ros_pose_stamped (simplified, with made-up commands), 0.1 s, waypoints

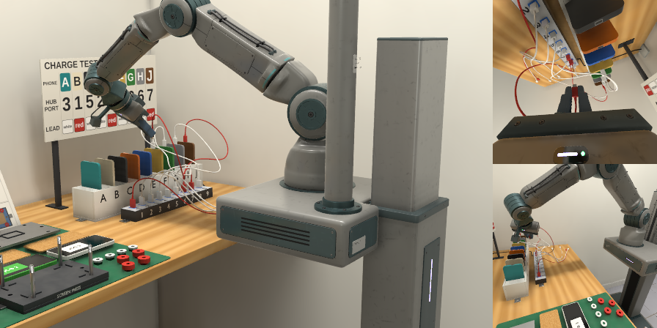R 669 -86 227, -5 -71 -70, 96 -23 16, 11. Base. Camera -658 1197 503, 59 -78 -20, -79 -61 0
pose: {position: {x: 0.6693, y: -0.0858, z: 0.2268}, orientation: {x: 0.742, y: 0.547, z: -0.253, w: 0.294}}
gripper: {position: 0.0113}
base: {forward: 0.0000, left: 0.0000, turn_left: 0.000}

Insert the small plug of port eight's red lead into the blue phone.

pose: {position: {x: 0.7132, y: -0.0840, z: 0.2041}, orientation: {x: 0.647, y: 0.658, z: -0.264, w: 0.279}}
gripper: {position: 0.0000}
